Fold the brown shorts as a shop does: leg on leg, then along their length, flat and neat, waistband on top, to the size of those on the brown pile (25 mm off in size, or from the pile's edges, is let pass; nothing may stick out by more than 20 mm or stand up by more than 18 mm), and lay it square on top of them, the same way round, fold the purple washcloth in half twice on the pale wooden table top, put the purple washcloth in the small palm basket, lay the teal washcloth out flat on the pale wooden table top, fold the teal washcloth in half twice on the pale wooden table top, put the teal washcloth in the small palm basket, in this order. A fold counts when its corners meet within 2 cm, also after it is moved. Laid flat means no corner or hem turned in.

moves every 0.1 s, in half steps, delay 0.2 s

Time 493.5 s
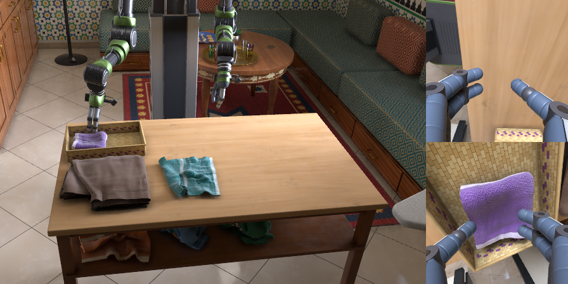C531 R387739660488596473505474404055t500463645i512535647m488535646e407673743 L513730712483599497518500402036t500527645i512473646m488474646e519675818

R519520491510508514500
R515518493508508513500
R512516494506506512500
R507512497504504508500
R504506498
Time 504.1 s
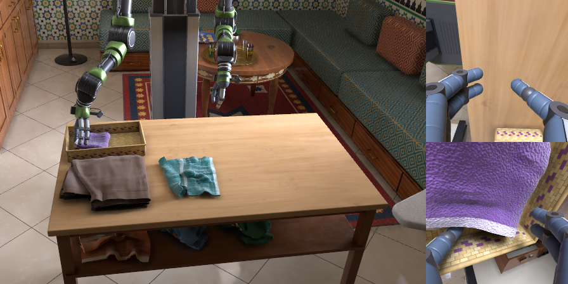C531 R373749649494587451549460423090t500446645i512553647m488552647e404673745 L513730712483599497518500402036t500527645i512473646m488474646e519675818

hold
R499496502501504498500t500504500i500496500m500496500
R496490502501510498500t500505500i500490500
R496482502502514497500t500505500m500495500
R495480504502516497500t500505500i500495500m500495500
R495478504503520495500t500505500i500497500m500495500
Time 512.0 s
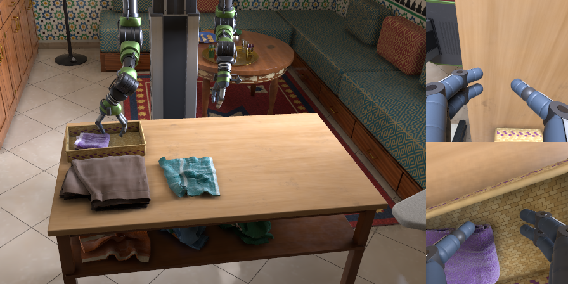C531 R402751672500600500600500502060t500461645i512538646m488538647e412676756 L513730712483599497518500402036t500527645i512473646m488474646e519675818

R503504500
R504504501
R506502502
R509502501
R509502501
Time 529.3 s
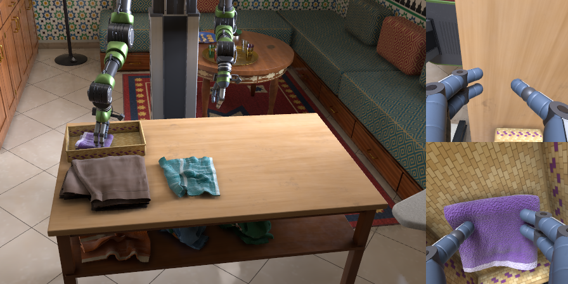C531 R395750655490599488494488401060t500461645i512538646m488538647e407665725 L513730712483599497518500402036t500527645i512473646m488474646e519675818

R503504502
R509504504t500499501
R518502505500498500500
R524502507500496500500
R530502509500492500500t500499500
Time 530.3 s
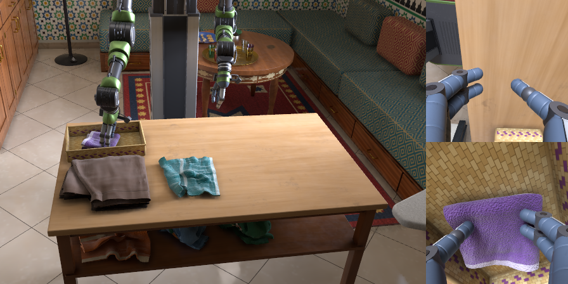C531 R402751657486599498489496401060t500461646i512538646m488538647e409661720 L513730712483599497518500402036t500527645i512473646m488474646e519675818

R540502513498486499500t500500499
R540502513500490500500
R538502509500494500500
R535504510
R531504507
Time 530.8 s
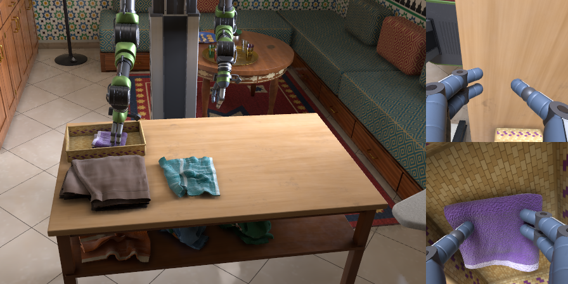C531 R411751660486599496499496400060t500461645i512538646m488538647e413664725 L513730712483599497518500402036t500527645i512473646m488474646e519675818

R529502508
R523502506
R518502505t500499501
R512502504
hold
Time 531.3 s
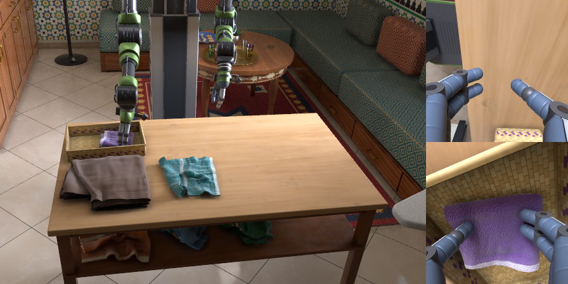C531 R417751662486599496500496400060t500461645i512538646m488538647e416665727 L513730712483599497518500402036t500527645i512473646m488474646e519675818

hold
hold
R499496502491500496500
R499486504480500493500
R498478506472500490500t500501500
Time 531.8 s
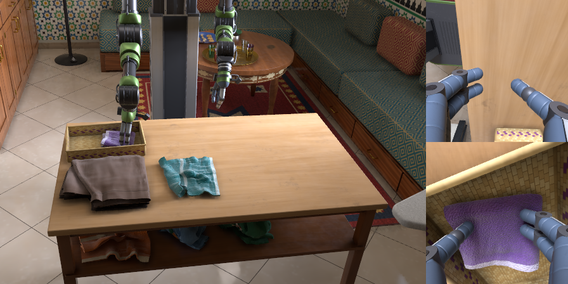C531 R418751662487599496500496400061t500460646i512538646m488538647e416665727 L513730712483599497518500402036t500527645i512473646m488474646e519675818

R497472508471500489500
R497468508471500489500
R497468508475498490500
R498476503485488494500
R496484499494478498500
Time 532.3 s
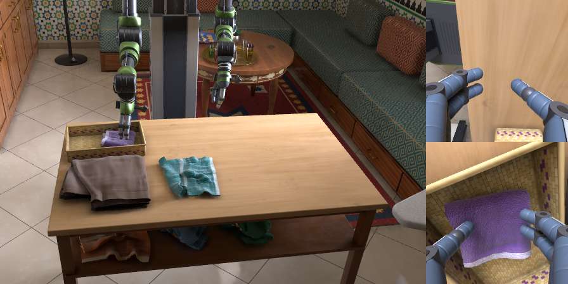C531 R418745663494597476499476403060t500461646i512538646m488538647e414673742 L513730712483599497518500402036t500527645i512473646m488474646e519675818

R493492495499472502500
R491494496500468503500
R491494496502464501500
R492494497503462502500
R492494497503460502500
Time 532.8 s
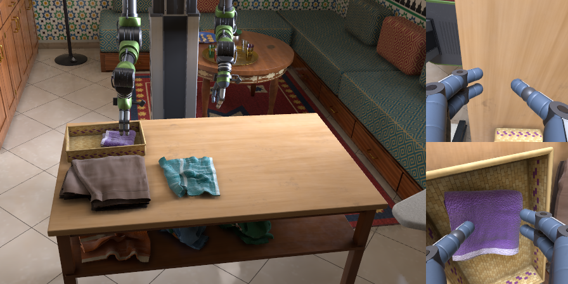C531 R417741662501596471517471406060t500461646i512538646m488538647e413674747 L513730712483599497518500402036t500527645i512473646m488474646e519675818

R492494497502460504500
R491494496502458504500
R490494493502458504500
R490496493502456504500
R489498495502454504500
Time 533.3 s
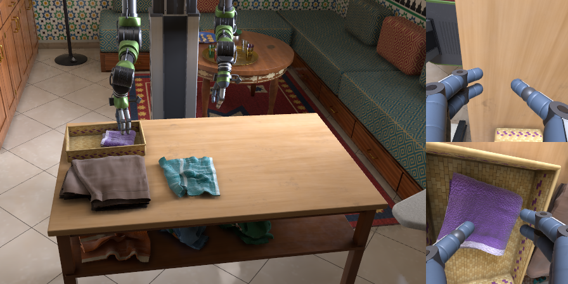C531 R415740661507596475546474415060t500461646i512538646m488538647e413674746 L513730712483599497518500402036t500527645i512473646m488474646e519675818

R491498496502454504500
R491498496502454504500
R491498496503454502500
R489500495503454502500
R489502495502454504500
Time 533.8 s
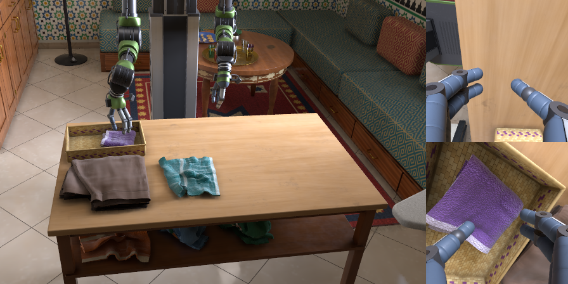C531 R413739659513597480574477437060t500461646i512538646m488538647e413674745 L513730712483599497518500402036t500527645i512473646m488474646e519675818

R491502496502456504500
R491504499502456504500
R491504499502458504500
R491504499500460503500
R492504497502462501500
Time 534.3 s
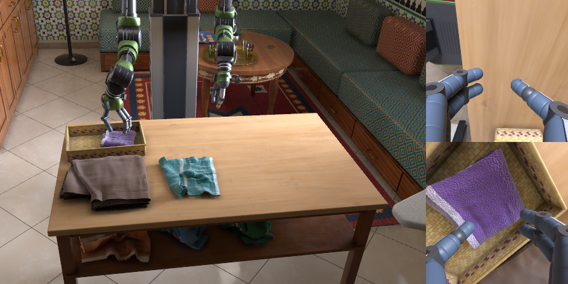C531 R411739658517598488592480466060t500461646i512538646m488538647e413673745 L513730712483599497518500402036t500527645i512473646m488474646e519675818

R492506497502464501500
R492506497500464503500
R492506497500466503500
R494504498500470503500
R496504499502482501500
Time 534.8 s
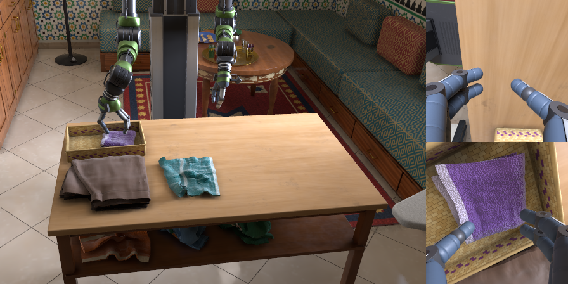C531 R409740658518598495598482494060t500461646i512538646m488538647e412674745 L513730712483599497518500402036t500527645i512473646m488474646e519675818

hold
R500502500500498500500
hold
hold
R500508500
R500516500
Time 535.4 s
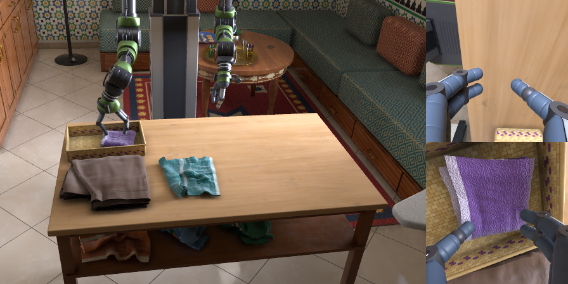C531 R408740657517598498598483505060t500461646i512538646m488538647e412674745 L513730712483599497518500402036t500527645i512473646m488474646e519675818

R500524497
R500528497
R501528496
R500524497
R501516496
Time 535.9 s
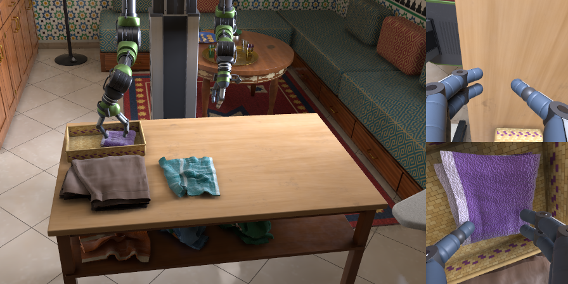C531 R408745656517598498598483505060t500461646i512538646m488538647e412673744 L513730712483599497518500402036t500527645i512473646m488474646e519675818

R499508494
R499502492
R498500489
R499500487
R499502487
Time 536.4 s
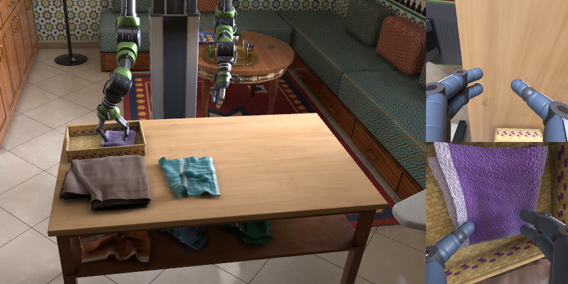C531 R408747655517598498598483505060t500461646i512538646m488538647e412672742 L513730712483599497518500402036t500527645i512473646m488474646e519675818

R499502487
R498502486
R498502486
R498502489
R500502490
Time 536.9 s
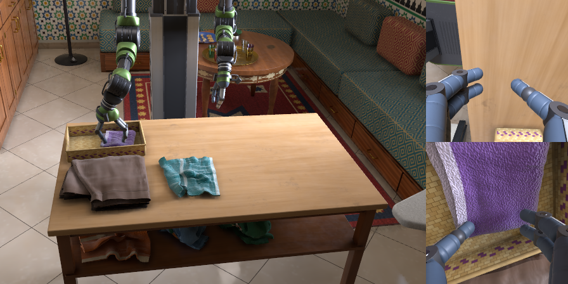C531 R408747651517598498598483505060t500461646i512538646m488538647e412671738 L513730712483599497518500402036t500527645i512473646m488474646e519675818

R499502492
hold
hold
hold
R500494503t500504500i500496500m500496500
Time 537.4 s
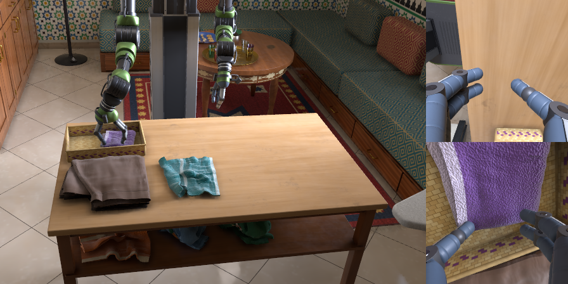C531 R408747649517598498598483505060t500461646i512538646m488538647e412670735 L513730712483599497518500402036t500527645i512473646m488474646e519675818

R499486502t500505500i500495500m500495500
R496478502t500505500i500495500m500495500
R496474502t500505500i500495500m500495500
R496476502t500504499i500498500m500497500
R496478502t500502500i500497500m500497500
R488486504501500496500t500504499m500497499
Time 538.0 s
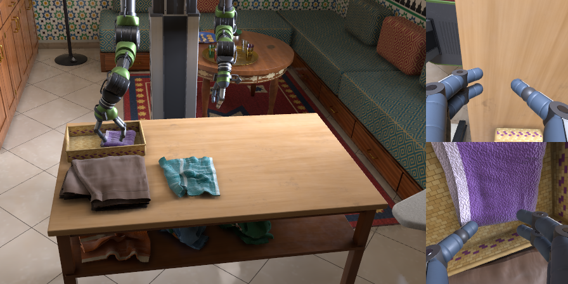C531 R407744649517598497598483505050t500466646i512533647m488533647e412670737 L513730712483599497518500402036t500527645i512473646m488474646e519675818

R478494507501498491500t500500501m500499500
R470498508502498487500t500499500
R466500510501498484500t500499500
R463502511501498481500
R462504512502498480500
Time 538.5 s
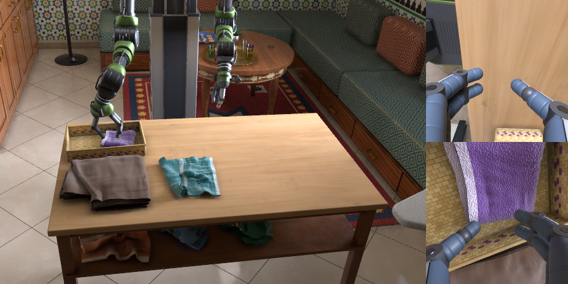C531 R404741650522598498597478505045t500469646i512530647m488530647e410671738 L513730712483599497518500402036t500527645i512473646m488474646e519675818

R464506514503498478500
R466508513504498476500
R472510512503498475500
R476510513503498475500
R482514512502498477500
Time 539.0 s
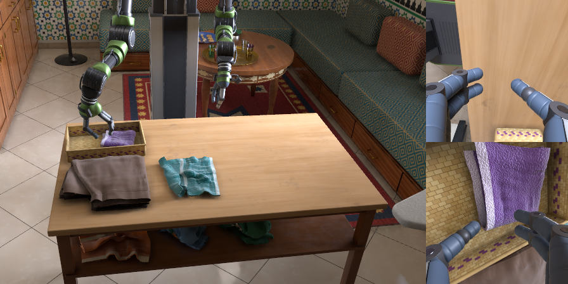C531 R396741653538593501592462506045t500469645i512530647m488531647e405671738 L513730712483599497518500402036t500527645i512473646m488474646e519675818

R486514512503498478500
R492516511502498480500
R496514509503498482500
R499514509501498484500
R501512508502500487500
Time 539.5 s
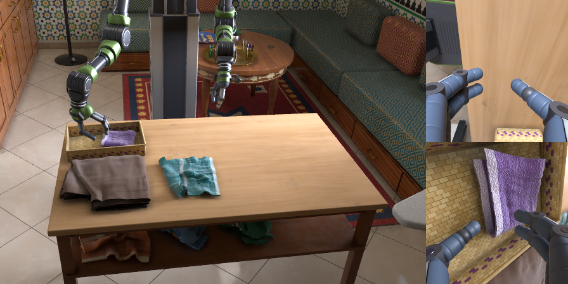C531 R392744655553585504585447506045t500469645i512530647m488531647e400669735 L513730712483599497518500402036t500527645i512473646m488474646e519675818

R501508506501500491500
hold
hold
hold
R509502501
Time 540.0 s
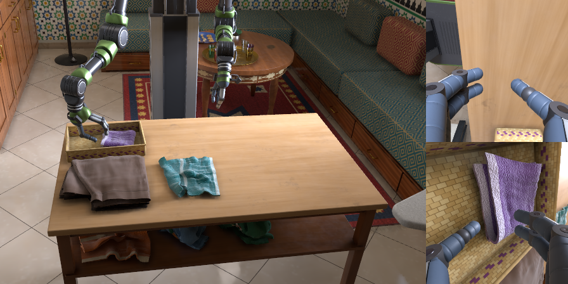C531 R392746656562579505578438506045t500469645i512530647m488531647e398668733 L513730712483599497518500402036t500527645i512473646m488474646e519675818

R514504500
R520504502
R525504503
R529502503
R532502503
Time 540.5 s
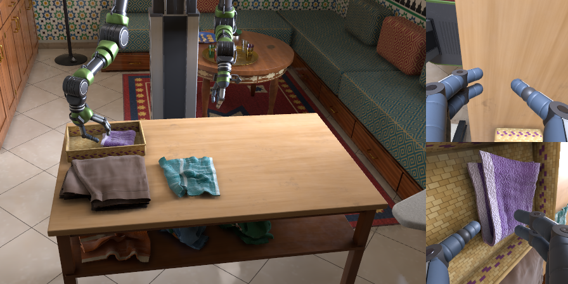C531 R394746656561579505578438506045t500469645i512530647m488531647e398668734 L513730712483599497518500402036t500527645i512473646m488474646e519675818

R534502504
R531502505
R528502505
R524502504
R515502503
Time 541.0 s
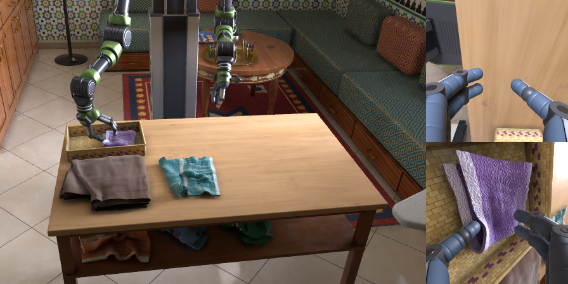C531 R402746657561579505579438506045t500469645i512530647m488531647e401669736 L513730712483599497518500402036t500527645i512473646m488474646e519675818

hold
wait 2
Rt500508500i500492500m500491500
R497500500t500512500i500488500m500488500
R494500501t500512500i500488500m500488500
R493502500t500503499i500498499m500497499
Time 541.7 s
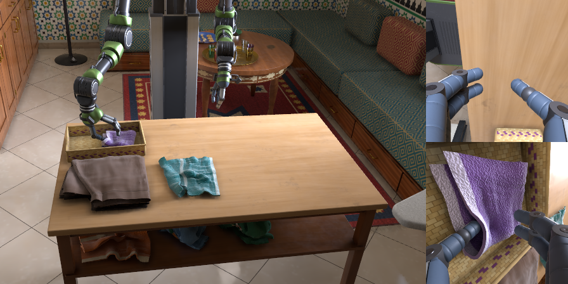C531 R404747657561579505578438506045t500469645i512530647m488531647e402670736 L513730712483599497518500402036t500527645i512473646m488474646e519675818

R494502501t500507498i500494498m500494498
R494502501t500502500i500498500m500498500
R494502501t500507499i500494499m500494499
R494500501t500509497i500493498m500493498
R494500501t500500501i500500501m500499500
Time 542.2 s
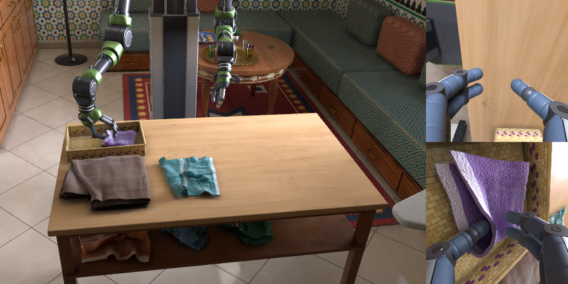C531 R403747657562579505578438506018t500483644i512518646m488518646e402670736 L513730712483599497518500402036t500527645i512473646m488474646e519675818

R494500501t500496501m500502501
R494502501
Rt500497501
hold
hold
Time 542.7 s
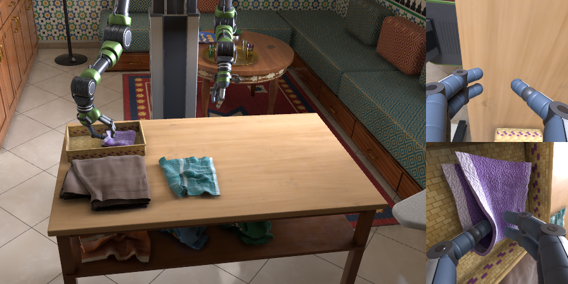C531 R401747657562579505578438506016t500483645i512516647m488516646e401670736 L513730712483599497518500402036t500527645i512473646m488474646e519675818

R500502500t500503500i500495500m500497500
R497502500t500505500m500496500
R494502501i500494500m500496500
R493504500t500505500i500494500m500496500
R493504500t500505500i500494500m500496500
R494504501t500505500i500494500m500496500
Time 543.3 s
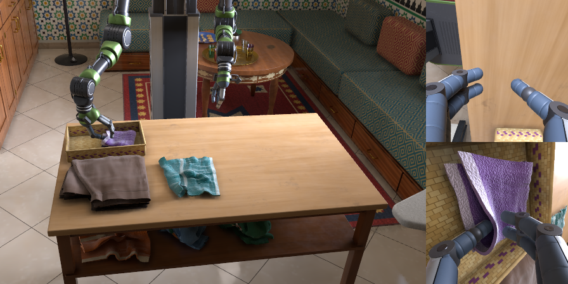C531 R401747657562579505578438506011t500485645i512513647m488514646e401669735 L513730712483599497518500402036t500527645i512473646m488474646e519675818

Rt500505500i500494499m500496500
Rt500505500i500494499m500495500
Rt500506500i500493499m500495500
Rt500501499m500493499
Ri500497499m500492499
Ri500497498m500491498
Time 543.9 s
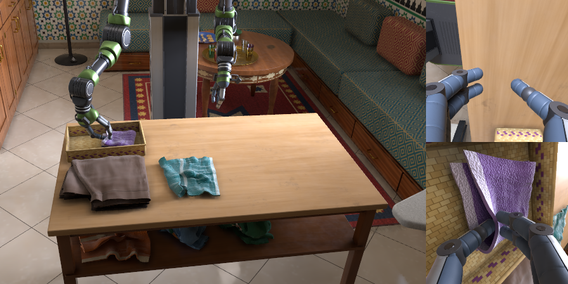C531 R400747657561579505578438506001t500490647i512507648m488510648e400669735 L513730712483599497518500402036t500527645i512473646m488474646e519675818

Rt500505498i500495498m500497498
Rt500509497i500493497m500496497
Rt500510496i500491497m500495497
Ri500492497
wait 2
R497502498500498500500
R495502497500496500500
R492502494500496500500
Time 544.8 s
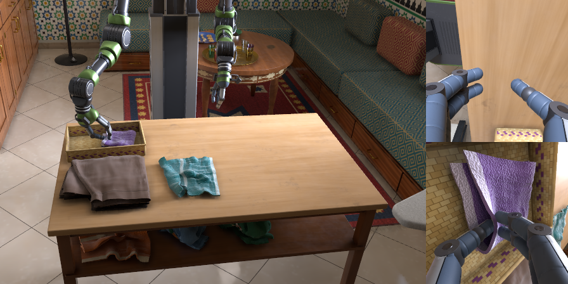C531 R400747657561579505578438506000t500489646i512505648m488507647e400669735 L513730712483599497518500402036t500527645i512473646m488474646e519675818

R490502493500494500500
R489502492500494500500
R489500492499494502500
R489502492499494502500
R489502492500494500500
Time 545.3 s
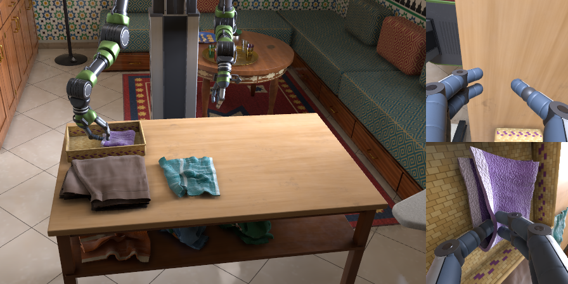C531 R398748655561579508578438509000t500489646i512505648m488507647e399667732 L513730712483599497518500402036t500527645i512473646m488474646e519675818

R490502493500494500500
R493502495500496500500
R497502498
hold
hold
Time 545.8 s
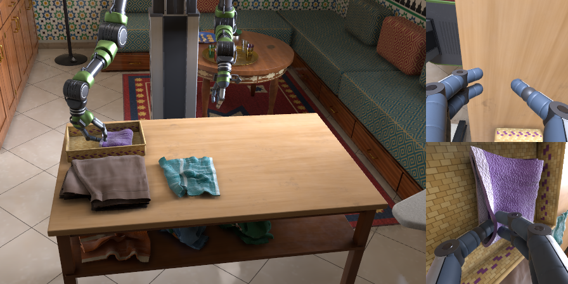C531 R395748654561579511578438512000t500489646i512505648m488507647e398665728 L513730712483599497518500402036t500527645i512473646m488474646e519675818

hold
R504502501t500506498i500495498m500496498
R509504501t500494499i500508499m500508499
R510506502t500481499i500522499m500521499
R508506503t500477500i500525499m500524500
Rt500481500i500522500m500520500
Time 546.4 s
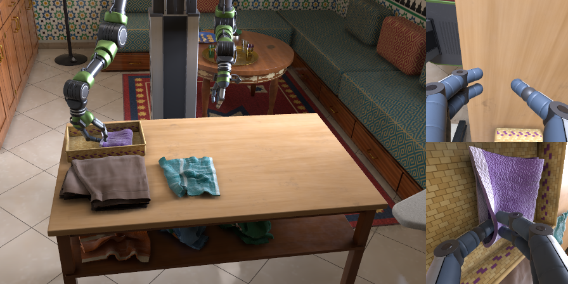C531 R396748653561579511578438513004t500488646i512508647m488510647e398665728 L513730712483599497518500402036t500527645i512473646m488474646e519675818

R496502502
R487500501
R478498499t500499500
R471496499
R469496503
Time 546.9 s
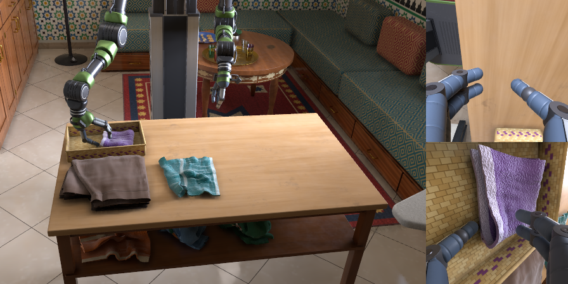C531 R395749653561579511578438513050t500466646i512533647m488533647e398665728 L513730712483599497518500402036t500527645i512473646m488474646e519675818

R471498509
R477502516
R484504523
R489508529
R497510532
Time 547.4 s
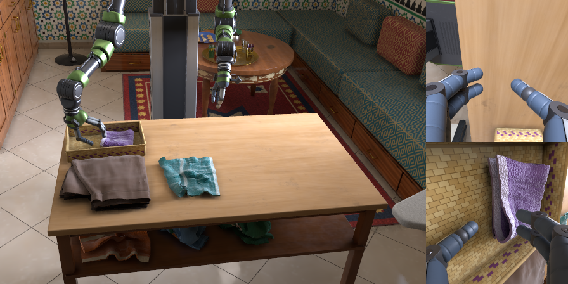C531 R389748655561579511578438513050t500466646i512533647m488533647e395665728 L513730712483599497518500402036t500527645i512473646m488474646e519675818

R502510528
R507508525
R509504521
hold
hold
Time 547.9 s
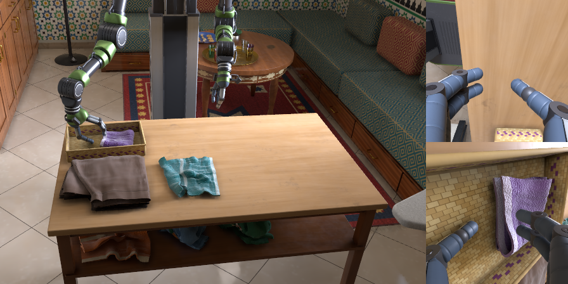C531 R389750661561579511578438513050t500466646i512533647m488533647e396668734 L513730712483599497518500402036t500527645i512473646m488474646e519675818

hold
hold
R503502510
R505502518
R507502525
R509500526
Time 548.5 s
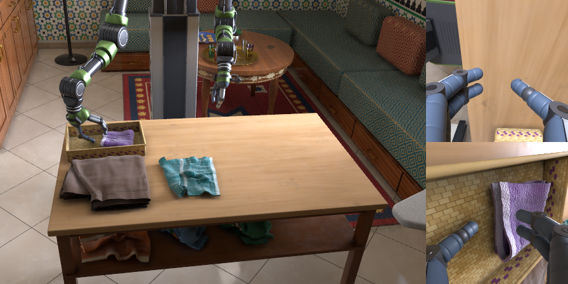C531 R389750663561579511578438513050t500466646i512533647m488533647e397669736 L513730712483599497518500402036t500527645i512473646m488474646e519675818

R513502526
R516502523
R518502520500502500500
R517502517
R518502513
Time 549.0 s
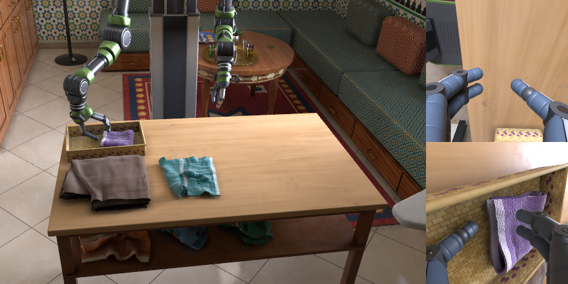C531 R392750668561579510578438513050t500466646i512533647m488533647e399672742 L513730712483599497518500402036t500527645i512473646m488474646e519675818

R516502509
R514502505
R513502506
R511500505
R511500505
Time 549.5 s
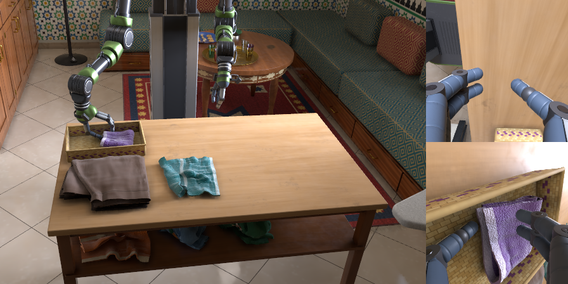C531 R395750670561579510578439512050t500466646i512533647m488533647e401673745 L513730712483599497518500402036t500527645i512473646m488474646e519675818

hold
R504502501
hold
hold
hold
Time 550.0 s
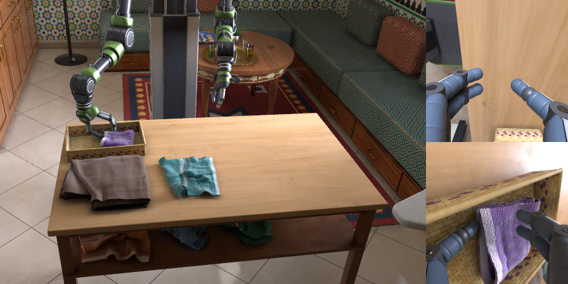C531 R397750671561579510578439512050t500466646i512533647m488533647e402674747 L513730712483599497518500402036t500527645i512473646m488474646e519675818

R503496502
R505492503
R509490504
R510488502
R515486503
R515486506
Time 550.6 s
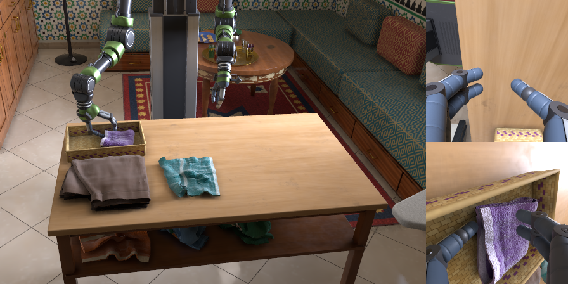C531 R398749671561579510578439512050t500466646i512533647m488533647e403674747 L513730712483599497518500402036t500527645i512473646m488474646e519675818

R515488506
R514490505
R509492501
hold
R502500501
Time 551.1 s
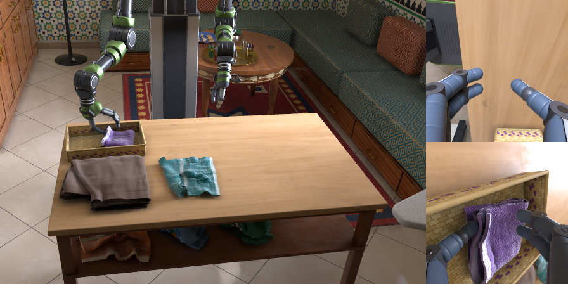C531 R401746671561579510578439512050t500466646i512533647m488533647e404675749 L513730712483599497518500402036t500527645i512473646m488474646e519675818

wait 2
R500498503
R499494502
R500492500
R500490500
R502492501
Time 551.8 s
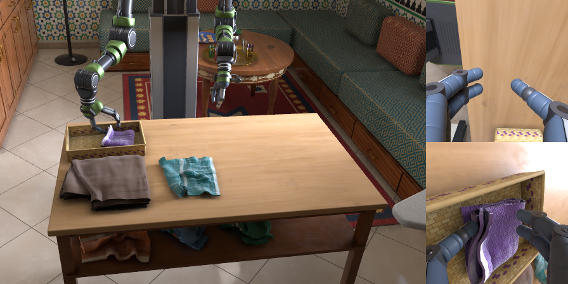C531 R402745671561579510578438512050t500466646i512533647m488533647e404675750 L513730712483599497518500402036t500527645i512473646m488474646e519675818

R500492503
hold
hold
hold
hold
